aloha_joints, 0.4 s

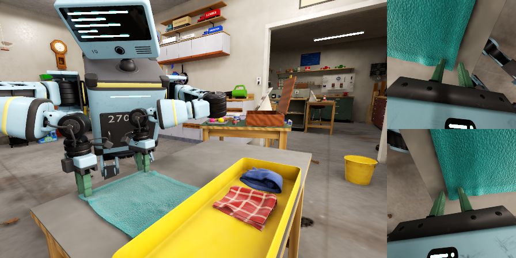R joints 123 50 -108 126 79 -75 -37, 408 -206 16, -1 0 -100, 91 41 -1, 31. L joints 115 12 -101 123 75 -84 47, 319 -2 16, 1 0 -100, -91 -41 -1, 31. Torso joints 296. Base. Camera 1040 -160 302, -86 47 -18, 48 87 -2
[2.005, 0.204, -1.761, 2.143, 1.311, -1.474, 0.823, 0.28, 2.149, 0.875, -1.882, 2.199, 1.377, -1.317, -0.648, 0.28, 0.296, 0.000, 0.000, 0.000]

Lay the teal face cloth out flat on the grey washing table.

[2.043, 0.178, -1.709, 2.172, 1.368, -1.520, 0.864, 0.28, 2.195, 0.907, -1.845, 2.259, 1.425, -1.361, -0.633, 0.28, 0.296, 0.000, 0.000, 0.000]
